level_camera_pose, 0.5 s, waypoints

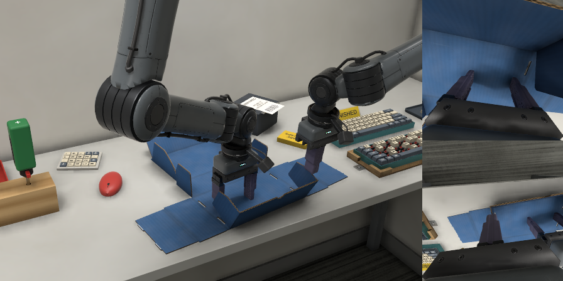R 244 625 1059, -6 99 8, -82 0 -57, 0. L 64 704 1035, 0 100 0, -82 0 -58, 80. Base. Camera 1518, 1 47 88, 100 -1 0
R561656515494599508418500443000 L516676509500600500418500442080 B500500500

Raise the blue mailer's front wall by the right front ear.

R555659524494599508418500443000 L516679509500600500418500443080
